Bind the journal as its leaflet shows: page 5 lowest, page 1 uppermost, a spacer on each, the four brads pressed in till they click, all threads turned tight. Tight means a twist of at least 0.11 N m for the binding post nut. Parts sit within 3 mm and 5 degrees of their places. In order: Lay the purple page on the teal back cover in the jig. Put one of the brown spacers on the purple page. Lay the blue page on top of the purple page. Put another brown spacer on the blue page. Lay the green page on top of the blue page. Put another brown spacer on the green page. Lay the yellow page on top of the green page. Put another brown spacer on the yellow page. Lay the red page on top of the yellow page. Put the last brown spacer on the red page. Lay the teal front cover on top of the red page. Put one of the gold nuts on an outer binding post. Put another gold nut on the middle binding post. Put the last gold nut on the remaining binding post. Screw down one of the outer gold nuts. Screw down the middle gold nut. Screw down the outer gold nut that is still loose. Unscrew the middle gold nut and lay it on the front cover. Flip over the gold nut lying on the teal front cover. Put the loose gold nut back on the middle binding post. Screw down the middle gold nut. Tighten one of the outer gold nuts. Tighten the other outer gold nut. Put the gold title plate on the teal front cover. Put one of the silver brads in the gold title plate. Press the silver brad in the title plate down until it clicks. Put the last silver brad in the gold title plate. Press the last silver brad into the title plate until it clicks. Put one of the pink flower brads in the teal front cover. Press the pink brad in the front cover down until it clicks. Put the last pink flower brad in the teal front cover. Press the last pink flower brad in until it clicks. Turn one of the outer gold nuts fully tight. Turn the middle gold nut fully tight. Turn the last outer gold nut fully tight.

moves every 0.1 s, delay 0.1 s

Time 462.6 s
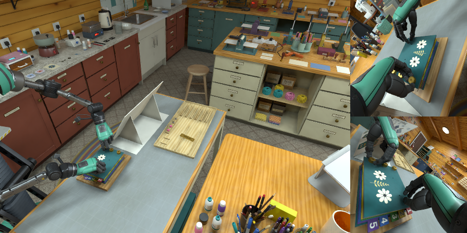C538 R410722431536590524575457549003t515538624i523556626m506556626r490540566l479539560e308688359 L405723470501600501462500592012t515469624i524439625m506445625r491459558l479459552e326670534

L500504501499539502500t500497500i500501500m500501500r500500499
L501502501500514502500t501500500i500499500m500499500r501501500l500501501
L501502502500483501500t501501500i500499500
L501503503501459500500t500502500i500498500m500498500r500500501
L502503503500447500500t500502500i500497500m500498500
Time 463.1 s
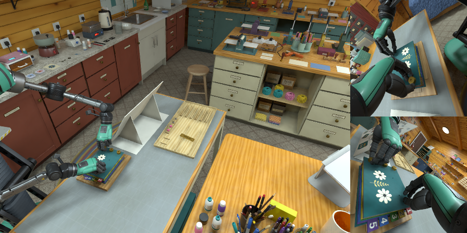C538 R410722431536590524575457549003t516538624i523556626m506556626r490540566l479539560e308688359 L405723470500600500503500600015t515470624i524438625m506443625r491459557l478459552e334670528

L502503502500444500500t500505500i500495500m500495499r500500501
L502503501499444499500t500504500i500495500m500490499r500501503l501501502e467513508
Rt499487502 L502503500500443499500t500502500m500489499r500501506l501502503
L503503501500442499500i500496500m500491501l501501505e473532479
L504503502501441499500t500498500i500500501m500494502r499500505l500500505
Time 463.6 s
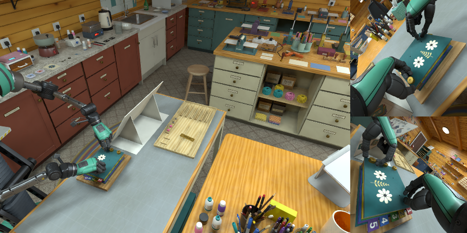C538 R410722431536590524575457549002t515539624i523556626m506556626r490540566l479539560e308688359 L403723470500600500422500562026t515475624i524432625m506437623r491460561l479461554e318674535

L503504502500441500500t500495500i500504500m500496502
L502503501501441500500
L501503501501441501500t500496500i500506500
L500502499501441501500t500496500i500505500
L501502499501441501500i500505500e518513438
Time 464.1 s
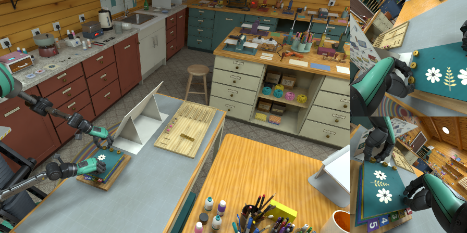C538 R410722431536590524575457549003t515538624i523556626m506556626r490540566l479539560e308688359 L404723471500600499405500468023t515470624i524436625m506430625r490460566l479461559e313690515

L500503498501443501500t501502500
L500503499502462501500t501497499m500502499
L500505499502486501500t502492498i499504499m500504499r500499498l500500498
Rt499488503 L502505501501516501500t501489497i499506498m500506498r500500497l501500497
L502505501500540502500
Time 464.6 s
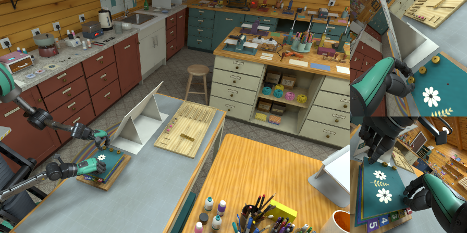C538 R410722431536590524575457549003t515538624i523556626m506556626r490540566l479539560e308688359 L404723471501600500451500413020t515470624i524438626m506431625r490460566l479461559e321693494

L503505502500554502500i499507497m500503499r500500497l501499497e481495553
L503505502500558502500i499506498r500500497e484487559
L503505502499559502500l500500498
L503505503499559502500t499491498r500499497l500500498
L503505502499559501500
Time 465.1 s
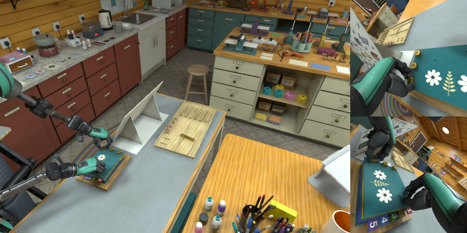C538 R410722431536590524575457549002t515539624i523556626m506556626r490540566l479539560e308687359 L404723470500600500403500477015t516468624i524440625m506436623r490460561l479460555e314688517

Rt499487503 L504505502500559501500t498490497r500499497l500499498
L504505502500558501500
L504505502499556501500
Rt499486503 L504505502499556502500i499505499m500497502r500499499l500499499
L504505501499558502500e529493489
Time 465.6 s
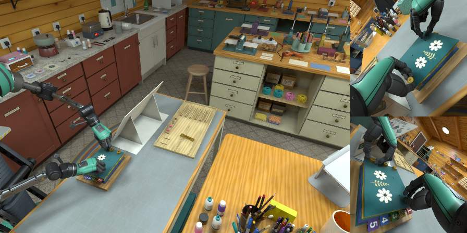C538 R410722431536590524575457549002t515539624i523556626m506556626r490540566l479539560e308688359 L404723470501600501427500568014t516468624i524440625m506439622r490459557l478459552e319673536

L504505501499559502500
L503505500499559502500m500501499r500499499
L503505500499544501500
L503505500499522501500
hold
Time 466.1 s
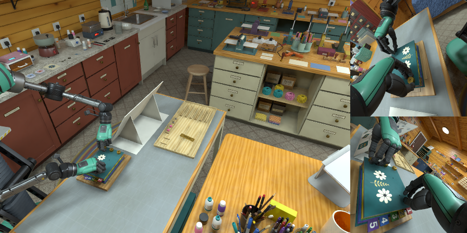C538 R410722431536590524575457549002t515539624i523556626m506556626r490540566l479539560e308688359 L404723471500600500509500600015t516468624i524439625m506437623r490458556l478458551e335670527

hold
hold
hold
hold
Rt498486502 L503503500500500500500t499494498i499503499
L504502500501495500500t500499500i500501500
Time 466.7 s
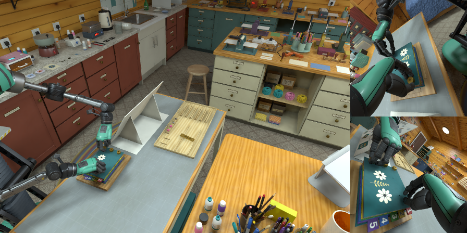C538 R410722431536590524575457549003t515539624i523556626m506556626r490540566l479539560e308688359 L404723471500600499514501599014t515468624i524440625m506437623r490458556l478458551e336670526

L504502500501476500500t500501500i500499500m500499500
L505503501500457500500t500501500i500498500m500498500
L503503502500446499500t500502500i500498500m500497500
L503503501500444499500t500502500i500497500m500497500
Rt499487503 L502503500500444499500t500503500i500497500e466515506
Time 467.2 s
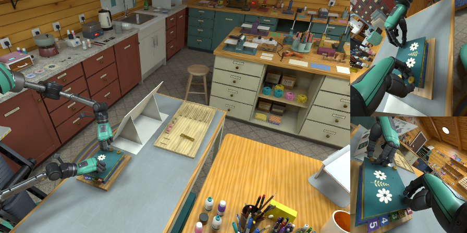C538 R410722431536590524575457549003t515538624i523556626m506556626r490540566l479539560e308688359 L404723471499600501466499594019t514470624i524437625m506435623r490458556l478458551e327671533

L503503500500443499500i499496500m500500501
L504503502500441499500i500498500m499500501e473533477
L504504503501441499500t501498501i500503500m499497503r500502510l501503508
L502504502501441500500t501496501i500505500m500501502
L501502501501441500500t501495500i500505500m500503501
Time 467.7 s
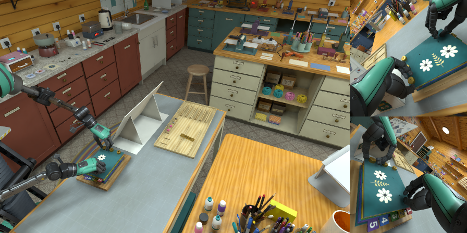C538 R410722431536590524575457549002t515539624i523556626m506556626r490540566l479539560e308688359 L404723470500600499406500534023t514472624i524434625m506435624r490458556l478459551e314682528

L501502500501441500500t501494500i500506500m500505500
L501503499501442500500t500499500i500501500m500505500
L501502498501442500500m500505500
L500502498501444501500m500505500e521504442
L500503498501463501500m500505500
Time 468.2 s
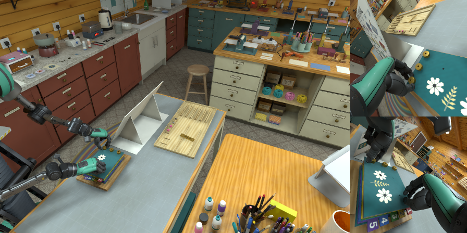C538 R410722431536590524575457549003t515538624i523556626m506556626r490540566l479539560e308688359 L404723471501600499427500432016t513470625i524438626m506440625r490460566l479461559e316693501

L501505499501489501500t501494499i499504499m500502499
L502505500501520502500t502490497i499506498m500503497r500500498l500499499
L502505501500542502500t502486496i499507498m500505497r500500497l501500497
L503505501500555502500i499507498l501500497
L504505501500558501500r500500497l501500497e484488557
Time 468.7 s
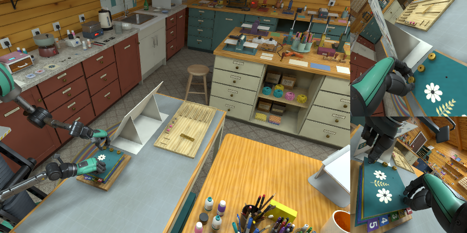C538 R410722431536590524575457549003t515539624i523556626m506556626r490540566l479539560e308688359 L404723471501600500431500428013t515468624i524439626m506442625r490460564l479461558e317693500

L504505501500559501500t500488496r500500497e490480558
L504505501500559501500m500504498r500500497l500500498e497474555
L504505500500559501500t499487496r500500497l500500498
L503505500499559501500
L503505500499559502500r500499497l500499498
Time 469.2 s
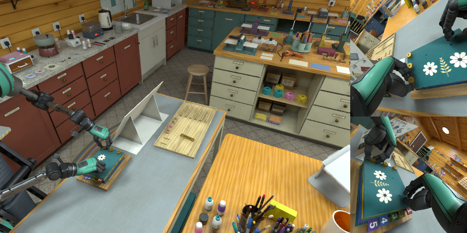C538 R410722431536590524575457549003t515539624i523556626m506556626r490540566l479539560e308688359 L404723471500600501402500518013t515469624i524440625m506443625r490460560l479461554e314683527

L503505500499558502500e523475515
L503505500499558502500e526485500
L502505500499559502500m500503499r499499499l500499499e530493487
L502505500499559502500
L502505500499557501500t500489497i499505499m500502499
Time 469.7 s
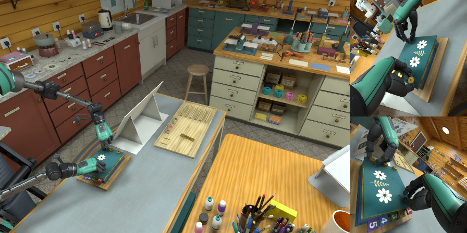C538 R410722431536590524575457549003t515539624i523556626m506556626r490540566l479539560e308688359 L405723470500600500452500588013t514468624i524440625m506443625r491459557l479460552e326672533

L502503500499538501500t500496499i500502499m500501499
L502502501500514501500t500501500i500499500m500500499r501501500l500501501
L502502501500483501500t499501500m500499500
L502502502500459500500t499502500i500498500m500498500
L502502502500447500500t500502500i500498500m500497500
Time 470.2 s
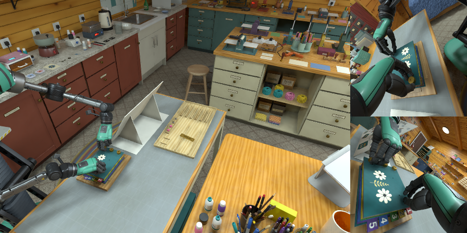C538 R410722431536590524575457549003t516538624i523556626m506556626r490540566l479539560e308688359 L405723470500600500503500600015t515470625i524438625m506441625r491459557l478460552e334671527

L502502502500445499500t500505500i500495500m500494500r500500501
Rt498487503 L503502501500445499500t501504500i499493500m500491500r500501502l501501504
L503502500500445499500i499493500m500493500r499500505l501501503e474514501
L504502501500443499500i499497500r499500504
L504504501500442500500t500497500i500501500m500496502r499500507l500500505
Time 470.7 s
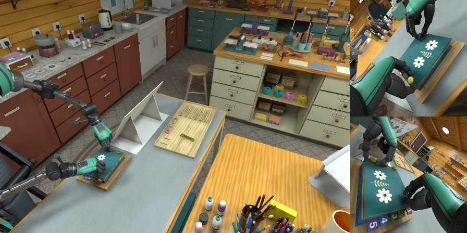C538 R410722431536590524575457549002t515539624i523556626m506556626r490540566l479539560e308688359 L404723470500600500429500570026t515474625i524432625m506436624r491460559l479461554e319673536

L503505501500441500500t500494500i500505500m500502501r500500505
L502503501501441500500t500494500
L501502501501441500500t500495500i500505500m500505500
L501502500501442500500t501500500i500505500m500505500
L501502499501442501500i500505500m500505500
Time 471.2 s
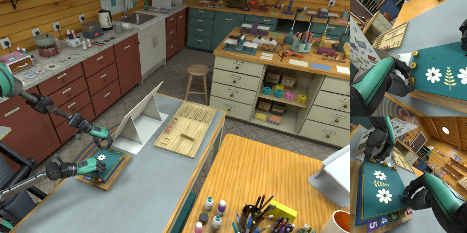C538 R410722431536590524575457549002t515539624i523556626m506556626r490540566l479539560e308688359 L404723471500600499405500469020t514470625i523435625m506435625r490460566l479461560e314688517

L500502498501442501500i500505500m500505500e522507438
L500503498501459501500i500505500m500505500
L501505499502483501500i500500499m500505500
L501505500501513502500t500496499i499503499m500502499
L502505500500538502500t501491498i499505499m500503498r500500498l500500498
